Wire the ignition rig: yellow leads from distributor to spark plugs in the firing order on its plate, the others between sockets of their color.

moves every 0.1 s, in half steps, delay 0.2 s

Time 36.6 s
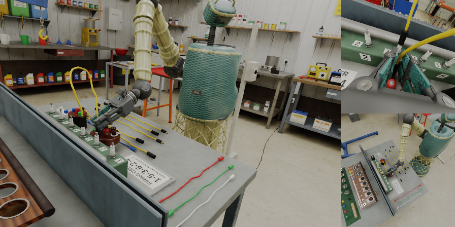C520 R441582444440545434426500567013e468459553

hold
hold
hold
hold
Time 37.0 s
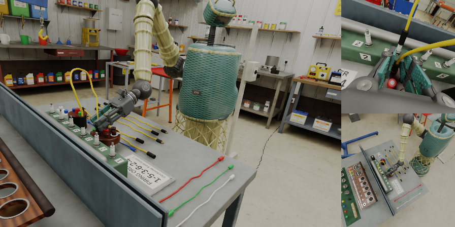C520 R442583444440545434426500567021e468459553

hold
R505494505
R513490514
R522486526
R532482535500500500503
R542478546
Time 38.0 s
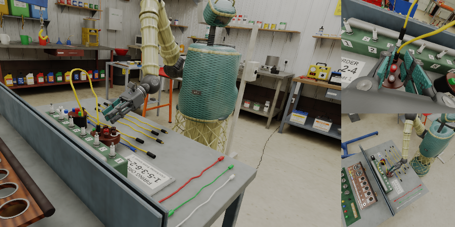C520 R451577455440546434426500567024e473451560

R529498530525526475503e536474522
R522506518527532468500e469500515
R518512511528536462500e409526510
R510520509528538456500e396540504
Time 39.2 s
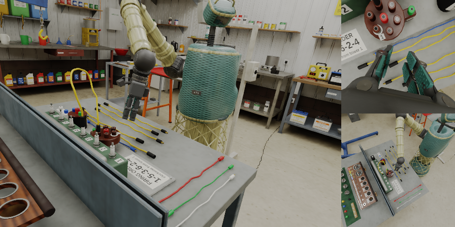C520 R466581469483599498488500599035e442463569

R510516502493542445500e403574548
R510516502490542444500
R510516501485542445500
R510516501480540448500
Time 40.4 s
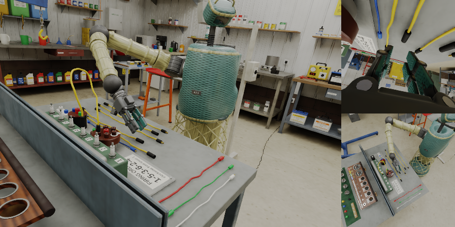C520 R476596472561561450563500577035e394510600

Re497508503
hold
hold
hold
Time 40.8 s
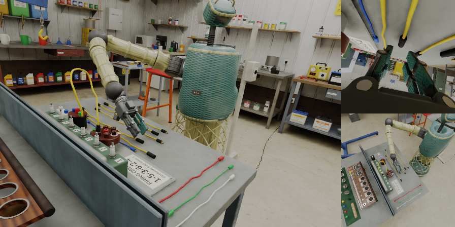C520 R477600473561557445566500575035e392515601

hold
R500510498500494500494
R499520496500486500489
R497526497e494540492
R499524498500496500500e495526497
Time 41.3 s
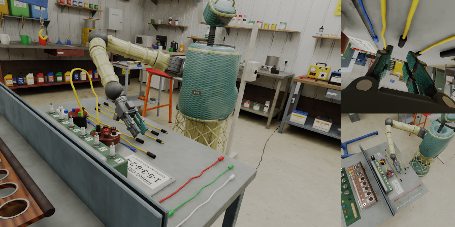C520 R477600473562557446565500576029e392517601

R504518501e497516497
R502516500e499510496
R500510500e501504496
Re500502500
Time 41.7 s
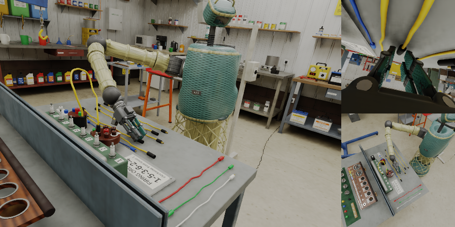C520 R477605472565557450561500579024e391523600

R500504500502500500476
hold
hold
hold
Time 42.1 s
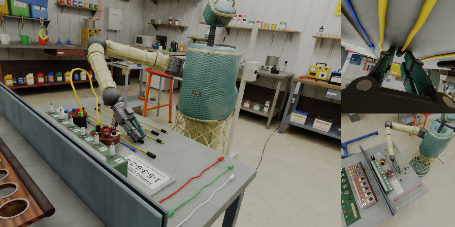C520 R477606472565557450561500579021e391524599

hold
R502504500500500500500
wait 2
R502492500
R502478500
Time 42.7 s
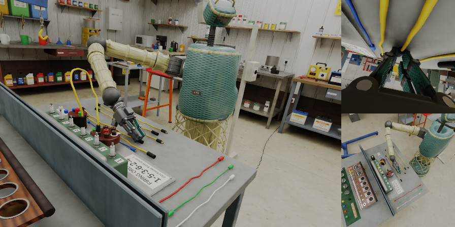C520 R477606472565557450561500579014e391524599

R502460500
R502454500e501476513
R502468500
hold
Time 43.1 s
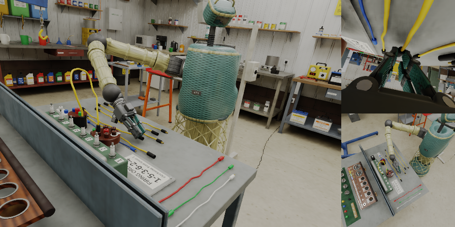C520 R477601472565557450561500579014e391521600

R500500500
hold
hold
R498486501503494505500
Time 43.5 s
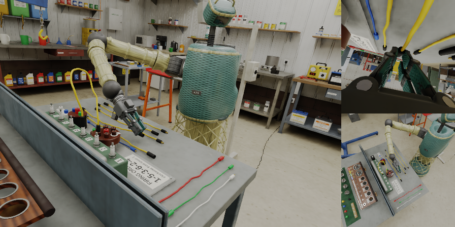C520 R477598472565557450561500579014e392519601

R493472502508488510500
R484458504512478518500
R471452507514470526500
R454454511516460533500e529440476
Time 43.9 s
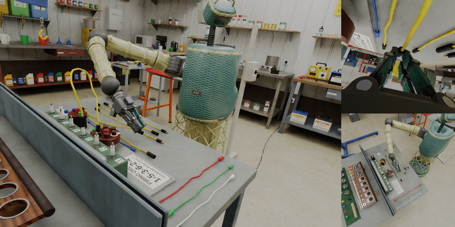C520 R475594473565562456556500583014e393515601

R440460518517454539500e532442471
R431466526513452545500e533440475
R429466534511452546500e536434482
R434464541507450547500e533438492
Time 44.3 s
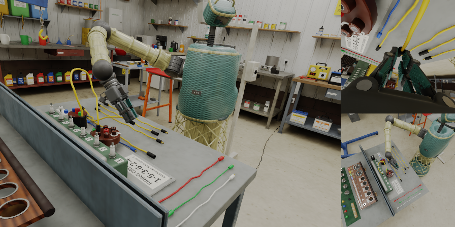C520 R464585476556581483529501596014e398503596

R435462543504450549500e530440504
R433462537500450549500e526444511
R429462527493450550500e522448518
R424462514488450548500e519454523
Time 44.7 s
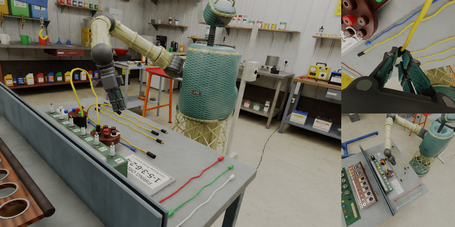C520 R450577485528596501492501600014e404490596

R421462503486450546500e513464528
R419462496482450545500e505474538
R420462492477450542500e493484552
R420464490472450538500e484498564
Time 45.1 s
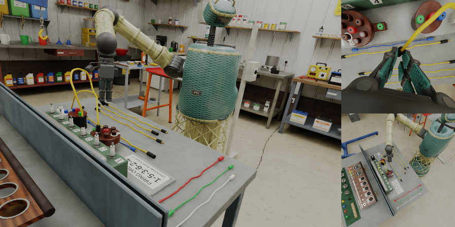C520 R433569487494600497456500590014e408481601

R423466487470452536500e476510568
R429476478472460530500e473522557
R438488468476466523500
R448506454480474515500
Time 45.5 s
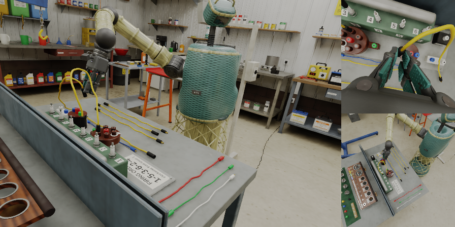C520 R416562485473592471427500568014e405481614

R457516444485480511500
R465520444490486508500e492524473
R472518447490490506500
R481514462493494504500
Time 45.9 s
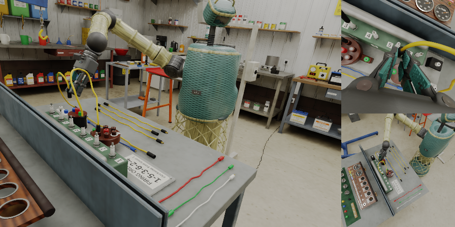C520 R405563475471585456416500554014e401485617

R489510477495496503500
R495504488
hold
hold
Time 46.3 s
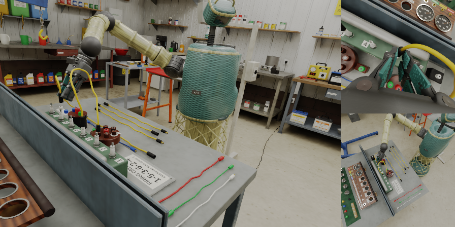C520 R400566468471582451414500551014e401488612

hold
R501512496
R500524494
R499528496
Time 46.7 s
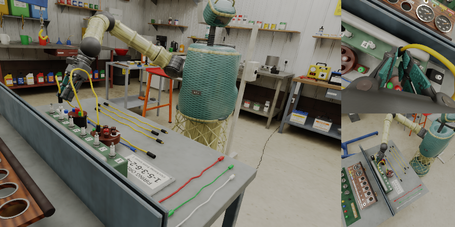C520 R400566468471582451414500551014e400489612

R500522498500498500500
R502520500e494514499
R502518500
R502512500
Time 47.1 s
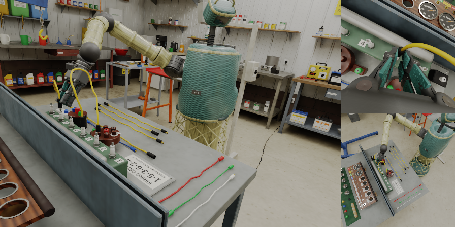C520 R400572467471582451413500550014e400490610

hold
hold
hold
R500510500
R500514500502500499500
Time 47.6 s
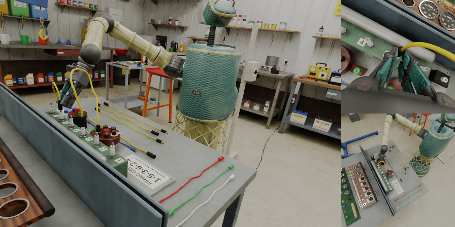C520 R400574467471582450414500550014e400491610

R500520500
R500526500505500497500
R498532500507500496500
R499536498510500494500
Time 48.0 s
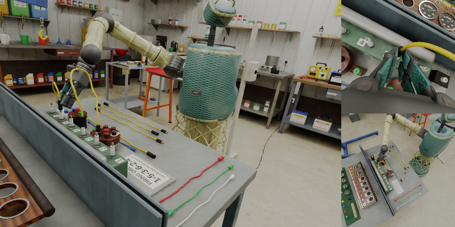C520 R400574467470581449414500550014e400491610

R499542498
R500544498510500494500
R500536498
R500540498
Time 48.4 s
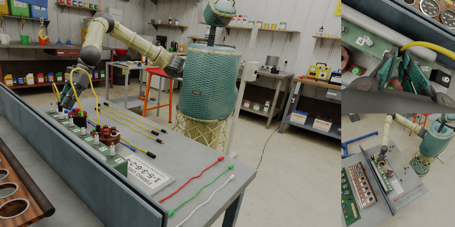C520 R400575467471582451414500551014e400491608

R500540500508498494500
hold
R500538498
R500538498
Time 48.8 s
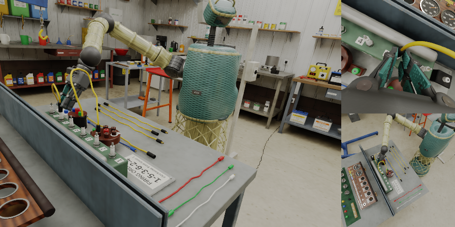C520 R400576467471582450414500551014e400492608

hold
R500526498
R499506498
R499496496
R501496496
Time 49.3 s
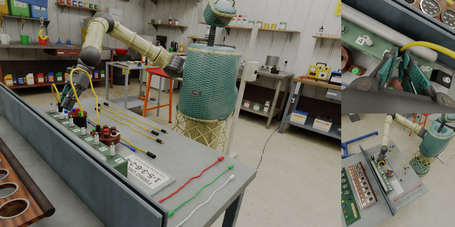C520 R400576467471582451414500550014e400492609

R501496496
hold
hold
R502500500
hold
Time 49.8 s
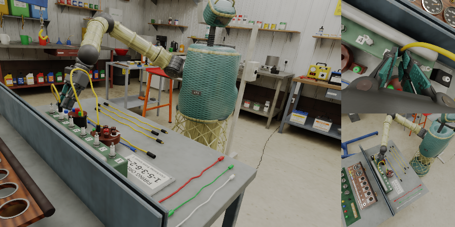C520 R400576467473584453413500550014e400491608

hold
hold
R500500500500500500510
R500500500500500500509
hold
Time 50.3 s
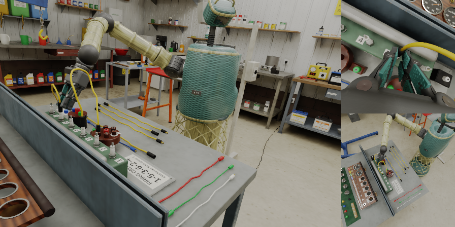C520 R400576467473584453413500550014e400491608

hold
R502498499
hold
hold
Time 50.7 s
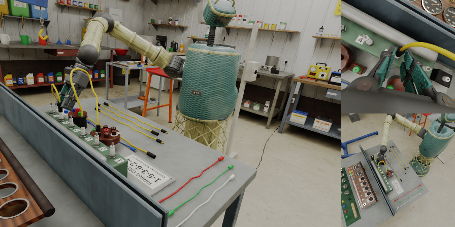C520 R400576467473584453413500550023e400491608

hold
R505494505
R509486513
R516476525
R523470539500500500503
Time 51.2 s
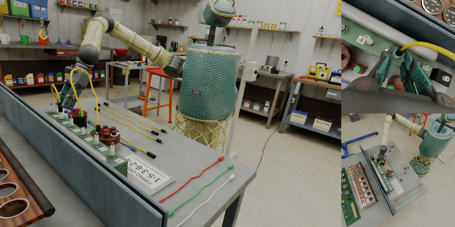C520 R400575468473584453413500550023e400491608

R528460551e495490550
R534456562502500499504e495492561
R533456574505498497500e494494571
R530460586509498496506e490500578
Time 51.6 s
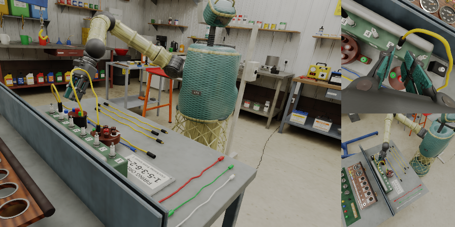C520 R406568477473584453413500550028e400488617

R522470601514496493500e486512585
R513480611519492490507e485526591
R500492614521490489500e483538591
R485500614524490488510e483548584
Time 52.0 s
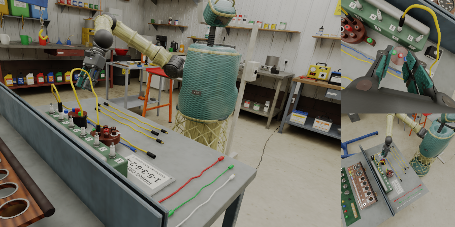C520 R411560497477588458412500548037e398489634

R465512605526490488500e483554574
R447524594528490488514e485558560
R439536584528492488500e486556548
R439544577525492490517
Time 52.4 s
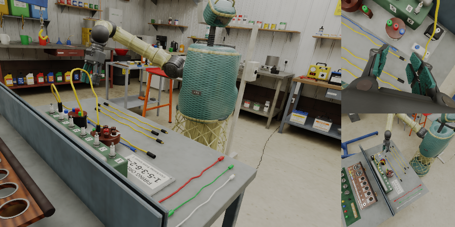C520 R406561520488595472409500541055e394499653

R445552571523492491500
R450556566522492493513
R458554558520492495500
R465546549517494496504
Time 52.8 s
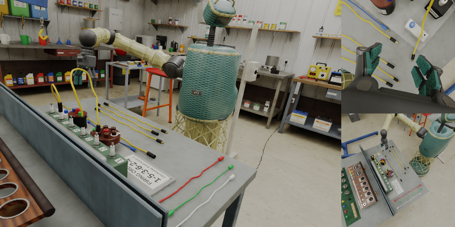C520 R394571537496599488406501535084e392512663

R476534537513496497500
R486522523509498498500
R493508511
hold
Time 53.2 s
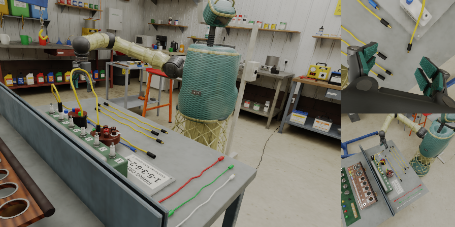C520 R387580547500600498405501531095e391519667

hold
hold
R500500498502498500491
R499500498500494500472
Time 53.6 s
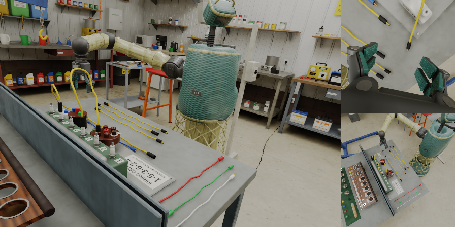C520 R386581547500600500405500531095e391519668

R499498498500490500500
R497498497500488500476e499504498
R495498495500484500500
R493500494500480500481
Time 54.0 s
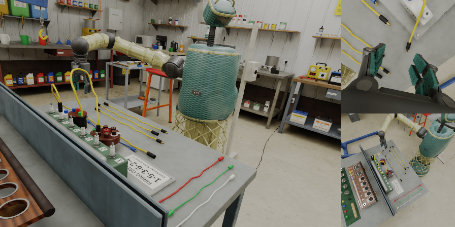C520 R386581547500600500403500526064e391519667

R490502491500472500500
R486506490500464502500
R483516487500458502500
R481528487500456500500
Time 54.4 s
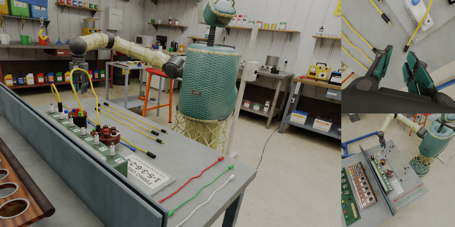C520 R384581545500600500400500508036e390518666

R483544487500466500500
R485554488500478500500e494510484
R488558491500488500500
R489556493500494502500
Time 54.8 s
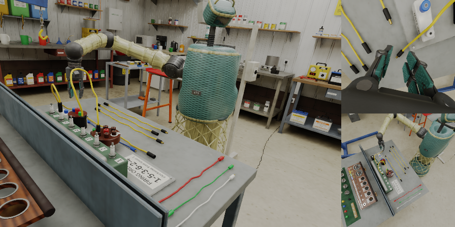C520 R379589543500600501402500480036e390517662

R493540494
R497522497498498500500
R500508500
hold
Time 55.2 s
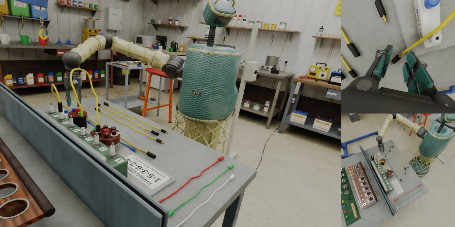C520 R377599541500600501403500475036e389519659

hold
hold
hold
R500512500500500502493
R500524500500500502491
